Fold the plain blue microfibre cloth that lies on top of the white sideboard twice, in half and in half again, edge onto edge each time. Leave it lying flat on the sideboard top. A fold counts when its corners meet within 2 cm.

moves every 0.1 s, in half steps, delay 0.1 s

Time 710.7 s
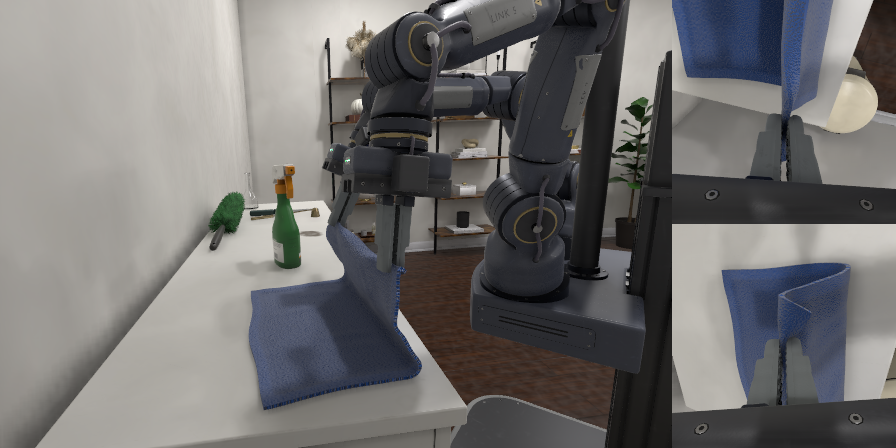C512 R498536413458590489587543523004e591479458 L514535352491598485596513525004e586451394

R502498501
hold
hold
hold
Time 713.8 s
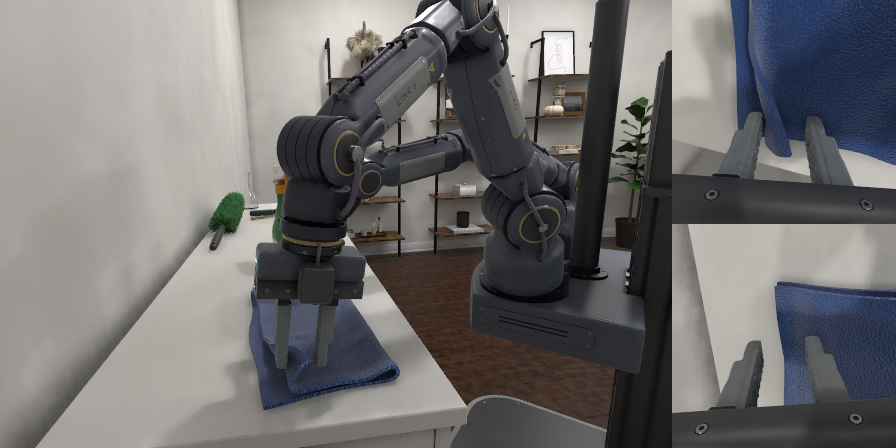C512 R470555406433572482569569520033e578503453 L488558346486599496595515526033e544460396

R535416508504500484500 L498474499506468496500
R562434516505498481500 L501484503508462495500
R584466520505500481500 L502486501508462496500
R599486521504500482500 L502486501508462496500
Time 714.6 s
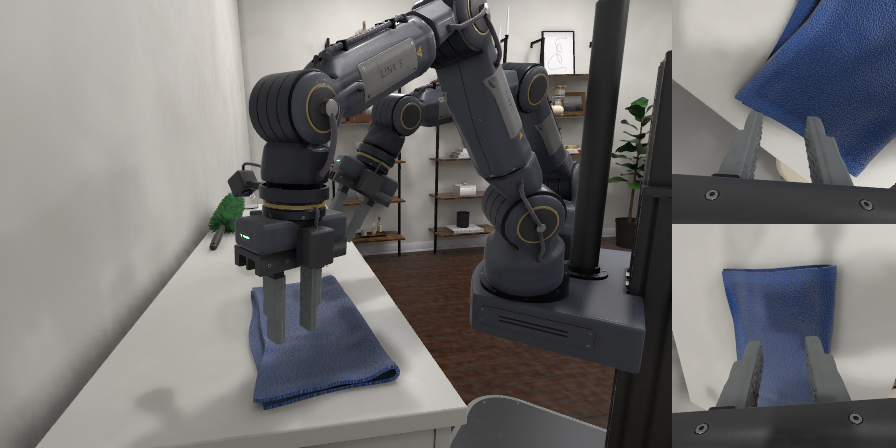C512 R505540415456589487585546524033e599472460 L487550345493600502564503577033e541461397

R606494577508500473500 L511498487511446493500
R572490607508500473500 L509502486510448495500
R534486629508500473500 L509504488510446495500
R510484638508500473500 L510504489510446495500
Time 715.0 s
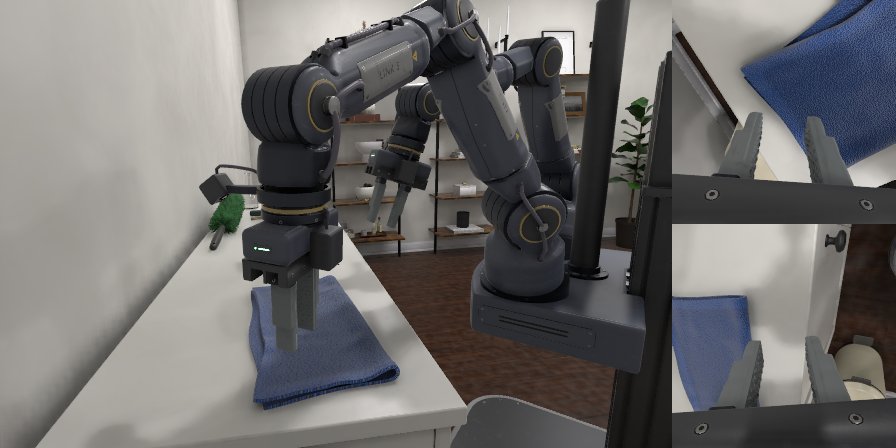C512 R521538435472596492592529526033e606461472 L489550342496600508530494595033e537465396

R496484639508500473500 L510506489511448493500
R494484634508500473500 L511504487510450495500
R494484628507502475500 L510504489508452495500
R497486609507500479500 L510502491508456495500
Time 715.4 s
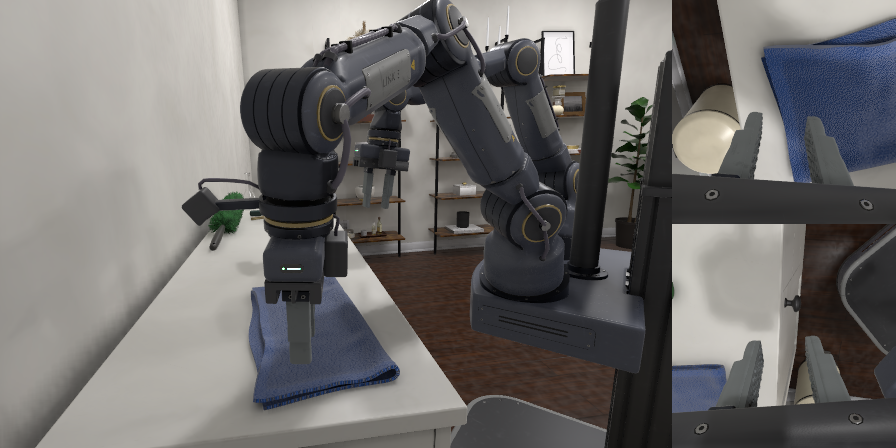C512 R520535462491599497596510527033e599461484 L491551340496599513494486599033e534468394

R498488593506500483500 L507502492508464496500
R500492570505500487500 L506502494505474498500
R500494540 L503500497503486499500
L503498499
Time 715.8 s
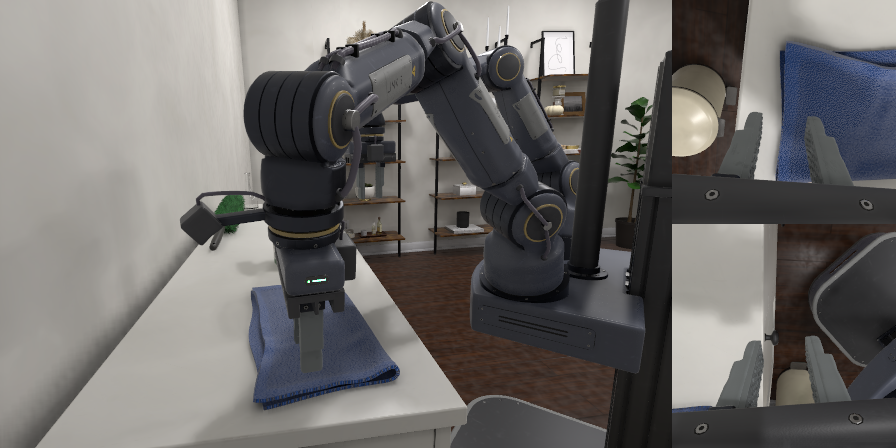C512 R519534477500600500596500528033e595462490 L492552339496599517473483595033e532469393

hold
hold
hold
hold
L512512513
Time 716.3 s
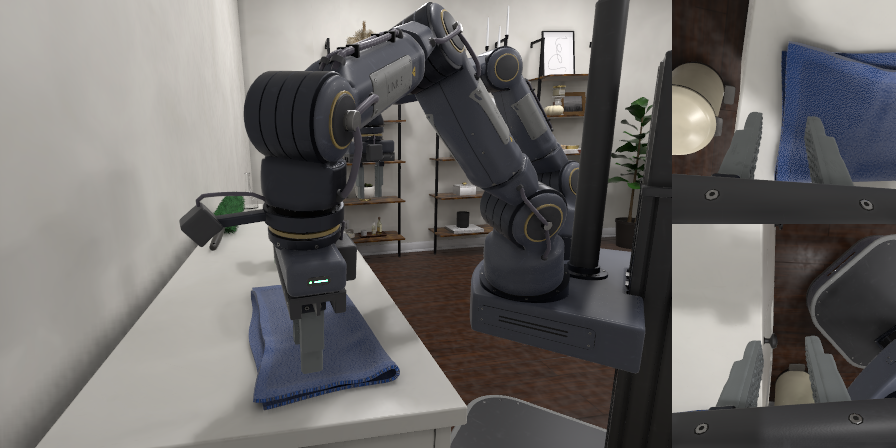C512 R519533477500600500596500528033e595463490 L492552339496599517473483595033e532469393

L525532530
L531550539
L528560535
L518554521
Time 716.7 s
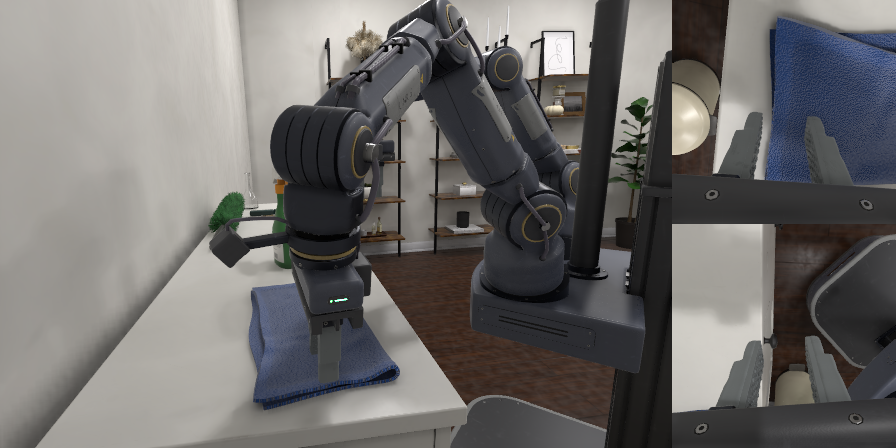C512 R519533477500600500596500528033e595463490 L496560344495598517474483595033e534467395

L509536510
L504518501
L504512501500498500490
L502508501502498501490
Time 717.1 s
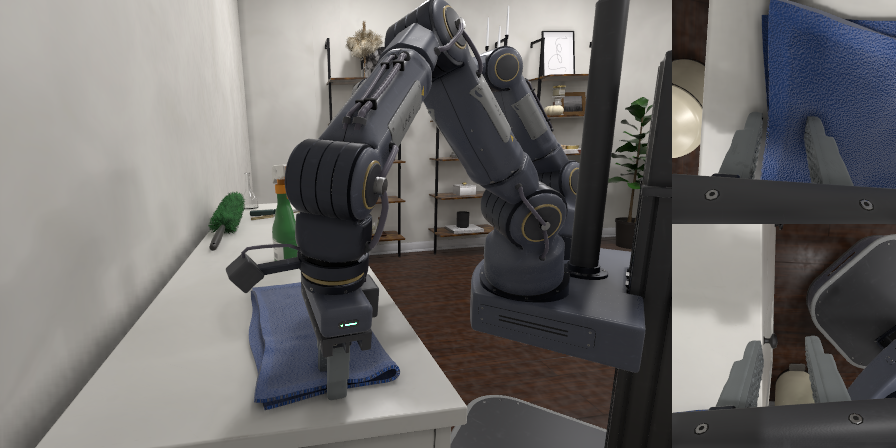C512 R519533477500600500596500528033e595462490 L497565346495599516473483595033e533467395

L504506501502500501490
L504504501
L504502501502500501490
L501502503502500501490
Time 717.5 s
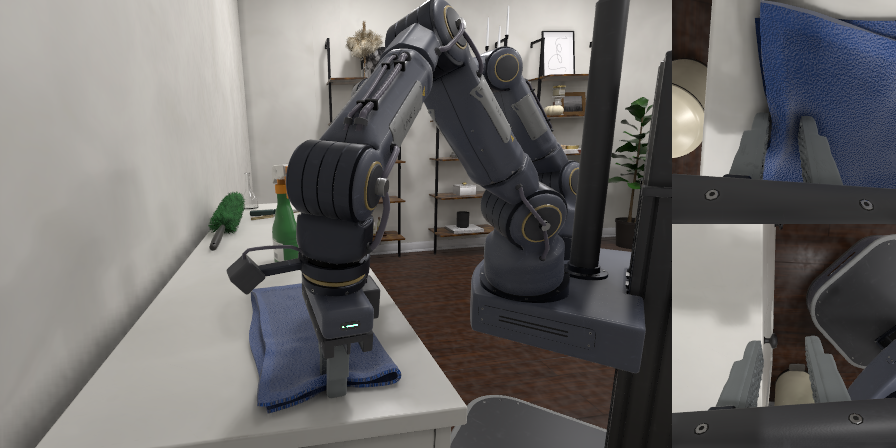C512 R519534477500600500596500528033e595463490 L497566346495599516473483595021e533467395

L502502501500500500490
L503502499500500500493
L503502499500500500494
hold
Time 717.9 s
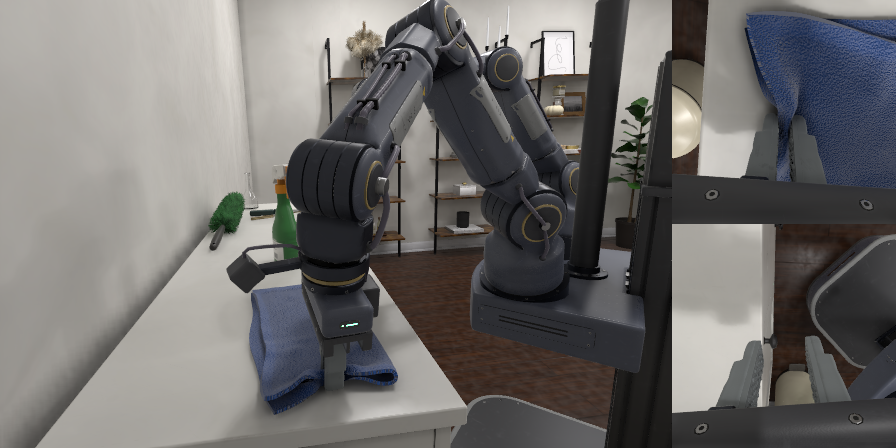C512 R519533477500600500596500528033e595463490 L497565346495598517474482595008e533467395

hold
hold
L500480511496500499500
L496458522492500497500
R504498501 L492436533491500497500
